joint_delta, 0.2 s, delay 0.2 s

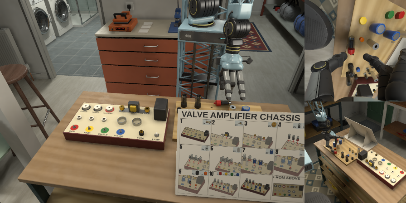R joints -38 26 -11 141 -11 3 19, 462 192 123, 21 0 -98, 91 36 20, 47, tips 0 -36 176, 30 125 157, 0 34 178, -30 124 157. Torso joints 557. Base. Camera 1363 160 708, -74 -29 -61, -33 94 -5

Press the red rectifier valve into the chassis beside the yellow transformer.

R424558453509518422525501t500499500i500501499m500500500r500500500 B500500500
